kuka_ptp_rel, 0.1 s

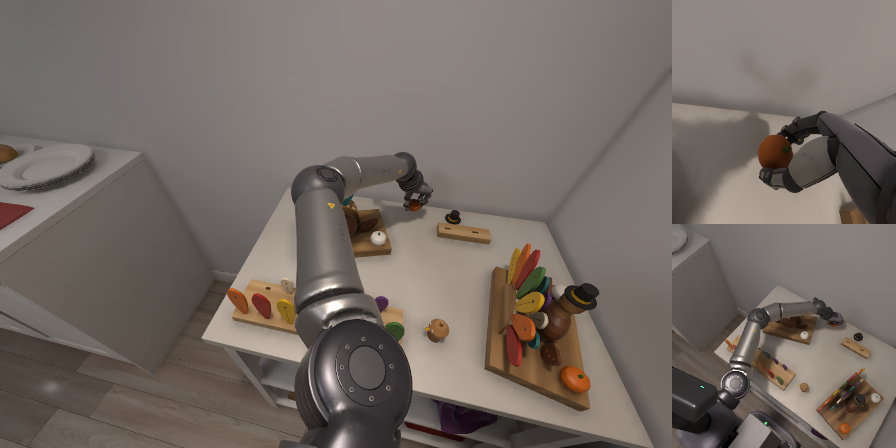R joints 106 62 -82 67 61 -37 20, -39 -737 919, 0 0 -100, -76 -65 0, 37, tips 12 14 104, 20 65 105, 5 64 105, -9 34 50. Torso joints 780. Base. Head -78 45. Camera 66 -83 1455, 15 -69 -71, -98 -21 0

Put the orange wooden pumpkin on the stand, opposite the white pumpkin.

PTP_REL {A1 -1.07, A2 -4.19, A3 -1.78, A4 3.06, A5 -0.60, A6 -3.43, A7 3.95}
GRIP(22.6)
